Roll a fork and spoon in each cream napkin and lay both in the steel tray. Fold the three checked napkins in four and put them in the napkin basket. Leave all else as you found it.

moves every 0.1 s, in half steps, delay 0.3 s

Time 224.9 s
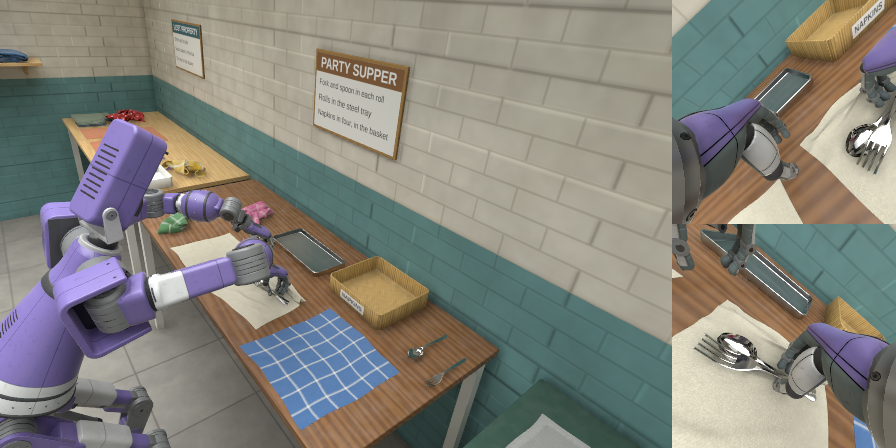C527 R467730553501600500574499567017t515531624i521563626m504563625r487564622e462648470 L447717593499600501409500459042t515482625i524425625m506425625r490460566e350668587

R501486498500498503500t500495500i500505500m500506500r500505500
R503468497
R509448492502496501500
R513436487500494500500t500498500
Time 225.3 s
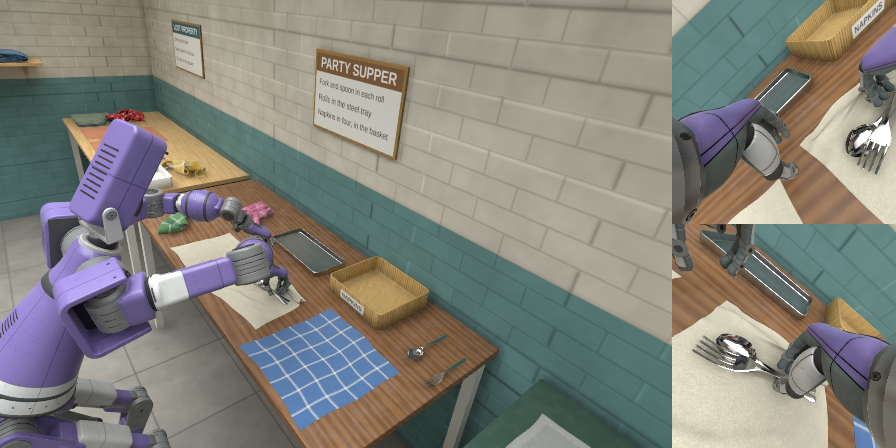C527 R467729553500600500574500568019t515530624i521564626m504564625r487565622e462647469 L447717593499600501409500459042t515482625i524425625m506425625r490460566e350668587

R521436478500494500500e503454464
R524446471500492500500e506462458
R533452463500492500500
R536458459500492500500
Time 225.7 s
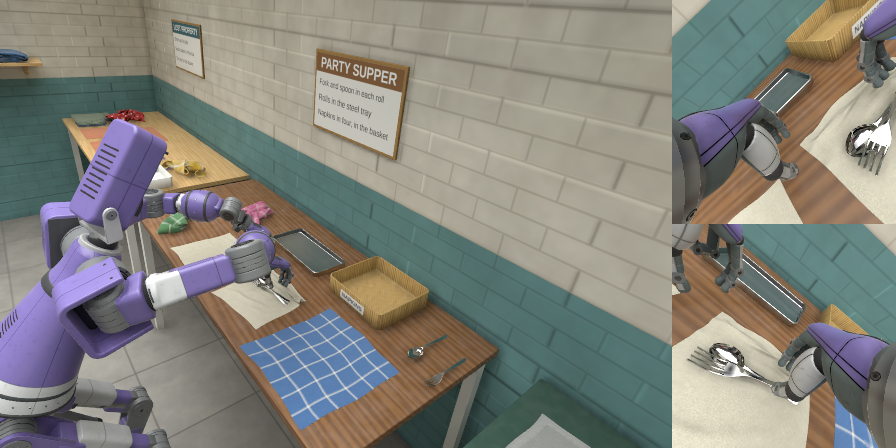C527 R469718550500600500571500570028t515526624i521568626m504569625r487568622e463640463 L447717593499600501409500459042t515482625i524425625m506425625r490460566e350668587

R542460452499490502500
R546466447499490502500
R553468438500492500500e512502422
R554476433500492500500e513518418
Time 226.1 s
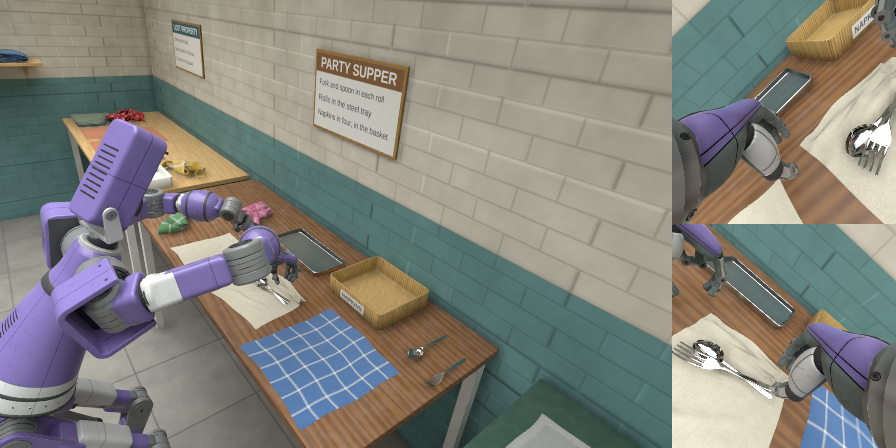C527 R477708541499600500566500575028t515526624i521568626m504569625r487568622e465635451 L447717593499600501409500459042t515482625i524425625m506425625r490460566e350668587

R553482435500492500500
R551490441500492500500
R542494452
R529498464500496500500
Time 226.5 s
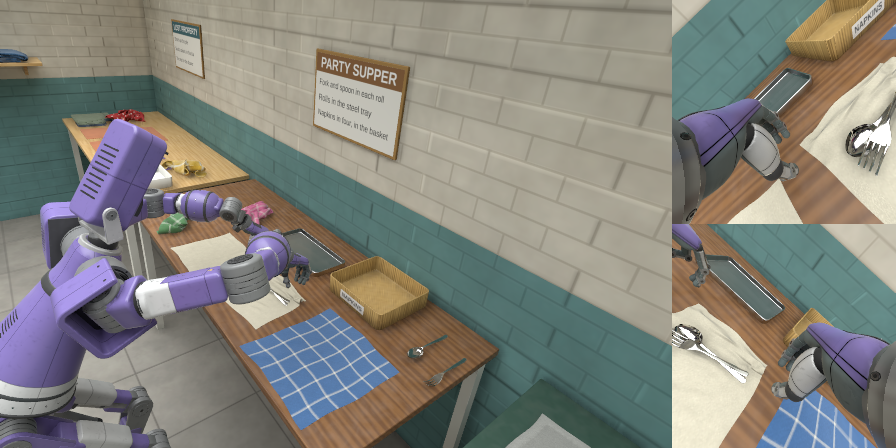C527 R488703528499600501562500579028t515526624i521568626m504569625r487568622e467637435 L447717593499600501409500459042t515482625i524425625m506425625r490460566e350668587

R515500481
hold
hold
R500500500
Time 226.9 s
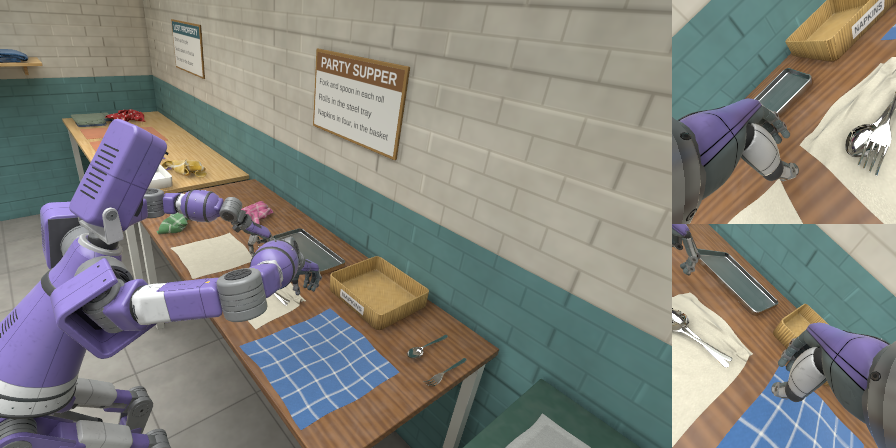C527 R494702520499600501559500581028t515526624i521568626m504569625r487568622e467639427 L447717593499600501409500459042t515482625i524425625m506425625r490460566e350668587

hold
R499500502500502503500
R493502505502504507500
R484502510507508514500
R475502518512514523500
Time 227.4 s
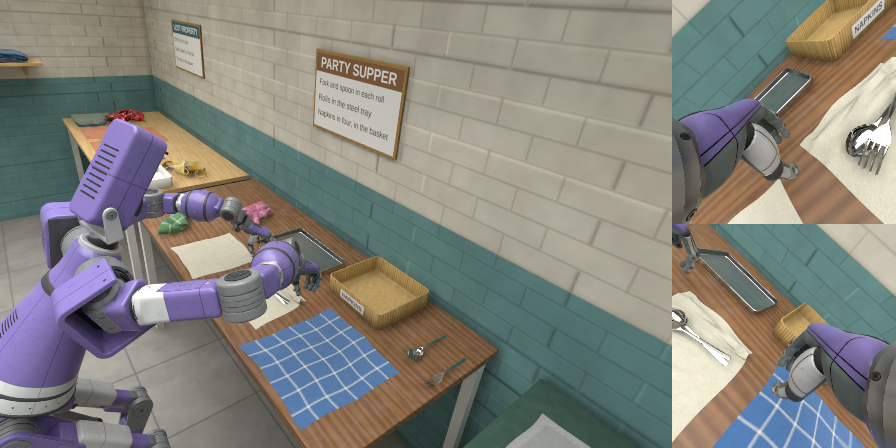C527 R494702520499600501560500580028t515526624i521568626m504569625r487568622e468639427 L447717593499600501409500459042t515482625i524425625m506425625r490460566e350668587

R467500525517518532500e502506504
R460496530520524542500e502506504
R454492535524528550500e503512503
R450486539526532560500
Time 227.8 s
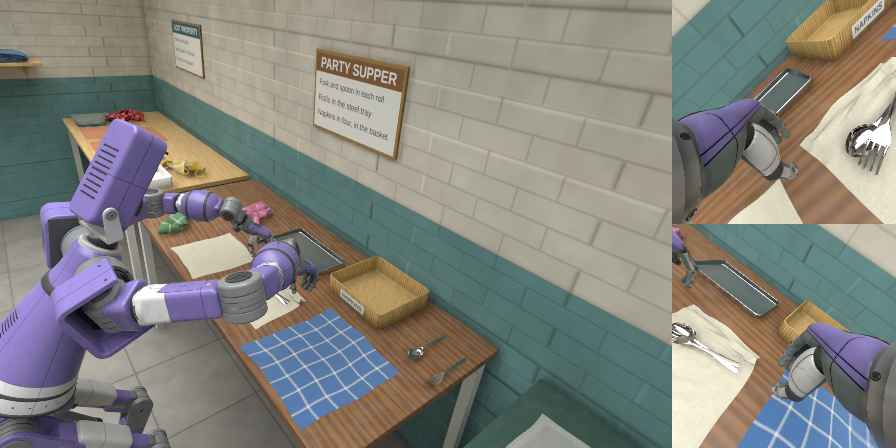C527 R489702524484598510566504575028t515526624i521568626m504569625r487568622e468640428 L447717593499600501409500459042t515482625i524425625m506425625r490460566e350668587

R450480542527538568500
R452472546526544576500
R455462549527546584500
R462450549527550594500
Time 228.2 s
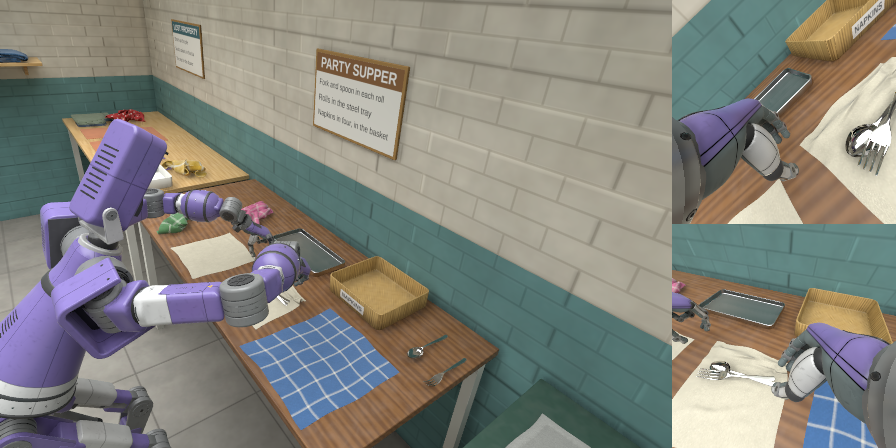C527 R477699533450580534577522560028t515526624i521568626m504569625r487568622e469644428 L447717593499600501409500459042t515482625i524425625m506425625r490460566e350668587

R478442546523554604500
R490438544521556613500
R507438539521556620500
R522438533517556630500
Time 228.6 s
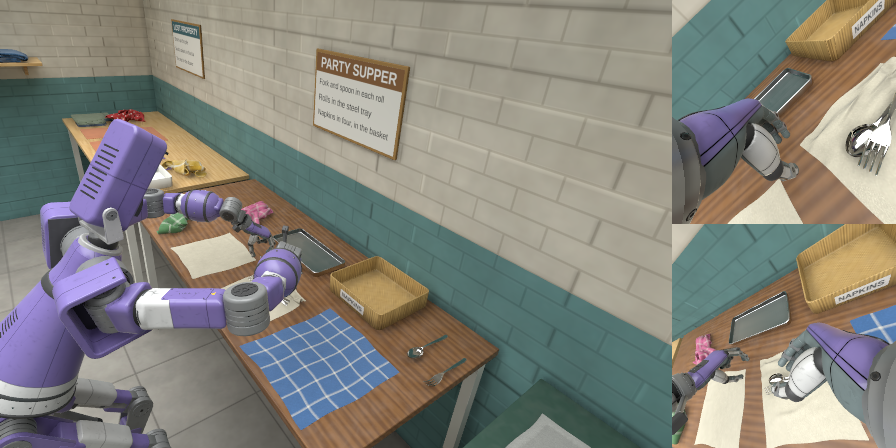C527 R469687545432529567566563540028t515526624i521568626m504569625r487568622e470650429 L447717593499600501409500459042t515482625i524425625m506425625r490460566e350668587

R539444524514554638500
R557454516512552644500
R569470507511550648500
R574486498511544651500
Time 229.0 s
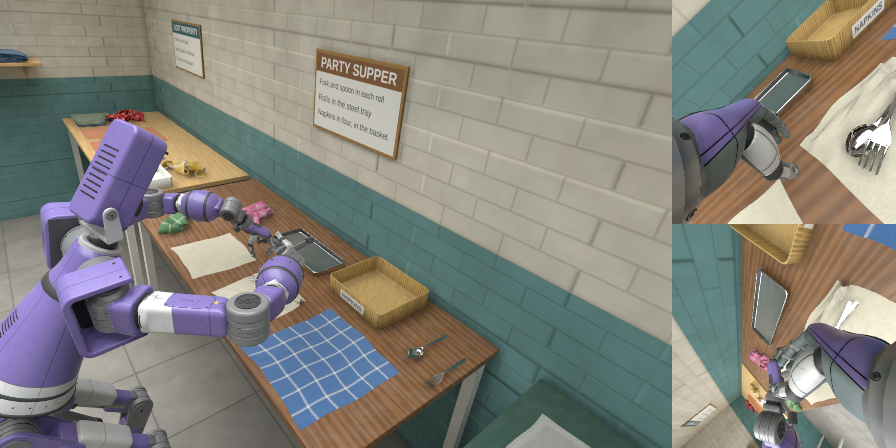C527 R474672553468469589505594535028t515526624i521568626m504569625r487568622e470658428 L447717593499600501409500459042t515482625i524425625m506425625r490460566e350668587

R576504490513542658500
R575520484513538661500
R569534479515534662500
R559544476518530662500
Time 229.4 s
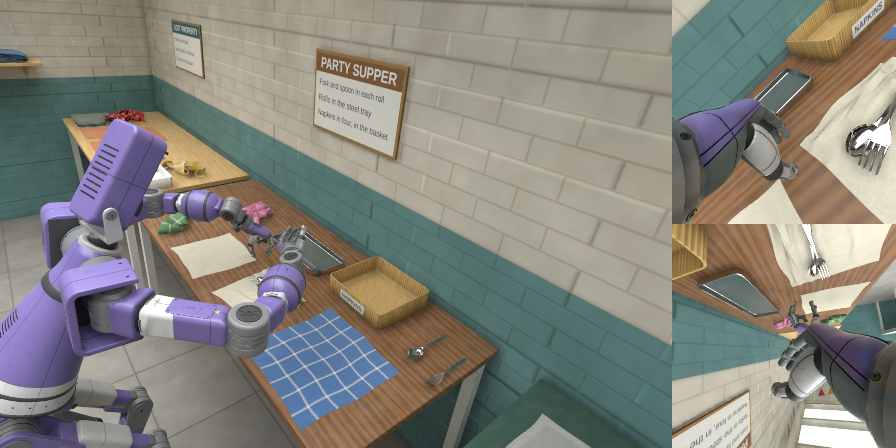C527 R492668553541466585432551553028t515526624i521568626m504569625r487568622e470665427 L447717593499600501409500459042t515482625i524425625m506425625r490460566e350668587

R547552474520528659500
R537554474521526657500
R526554472522524653500
R516550474525522647500
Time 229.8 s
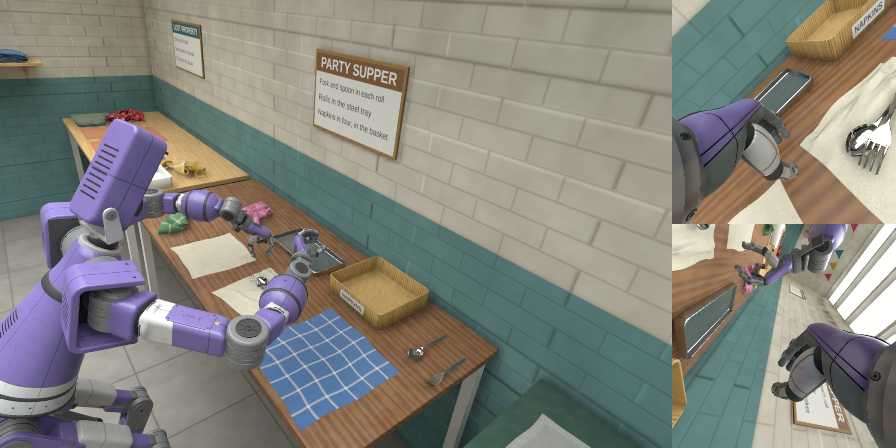C527 R506679547565527571442458569028t515526624i521568626m504569625r487568622e469673425 L447717593499600501409500459042t515482625i524425625m506425625r490460566e350668587

R513550477521524639500
R510548488507522614500e493524502
R500552503483514571500e501512524
R488554518457498524500e508488540
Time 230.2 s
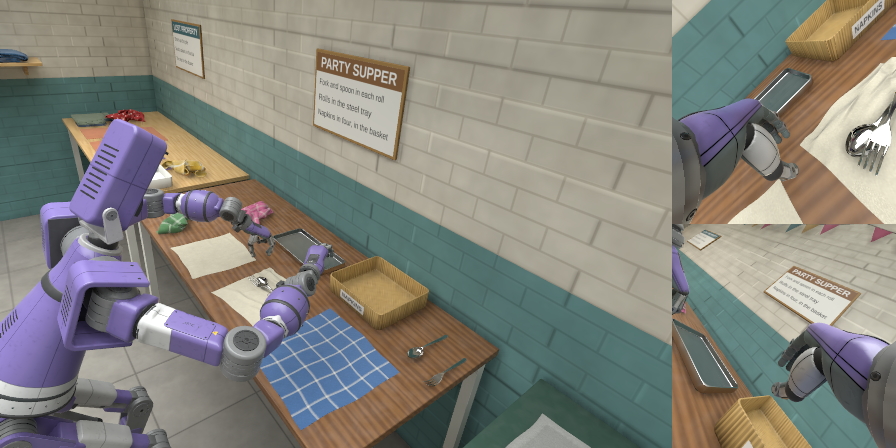C527 R509692542523567571524425562028t515526624i521568626m504569625r487568622e467678423 L447717593499600501409500459042t515482625i524425625m506425625r490460566e350668587

R479550519444486498500
R476538511447480493500
R472530503449476492500
R471522497457474493500
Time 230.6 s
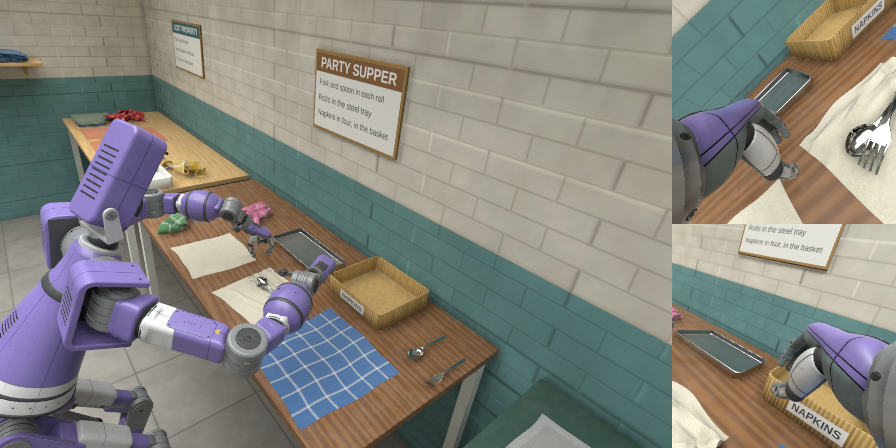C527 R506703543502585552546453576028t515526624i521568626m504569625r487568622e468677430 L447717593499600501409500459042t515482625i524425625m506425625r490460566e350668587

R471514494461474494500e503468534
R472508490465476495500e505464532
R476502488471478497500e503470525
R480502489476482498500e501480524
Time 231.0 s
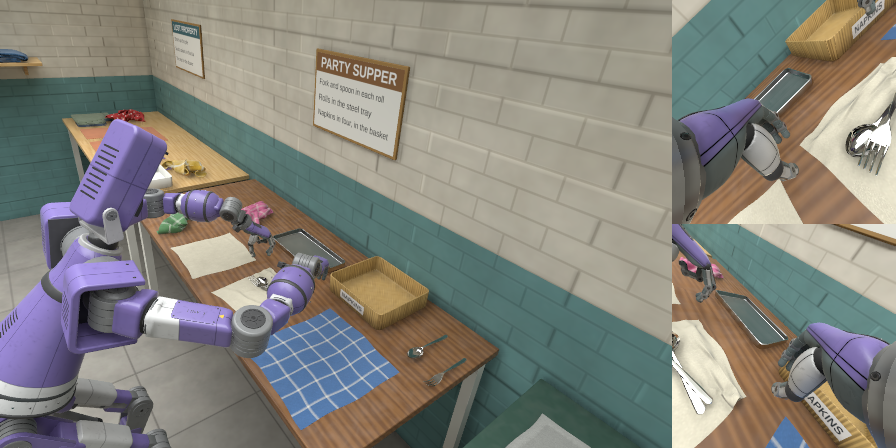C527 R500709542500598522528479594028t515526624i521568626m504569625r487568622e470671438 L447717593499600501409500459042t515482625i524425625m506425625r490460566e350668587

R484498492480484499500e499484520
R488498493487488500500e500486513
R492498494493494499500
R497500497497498500500
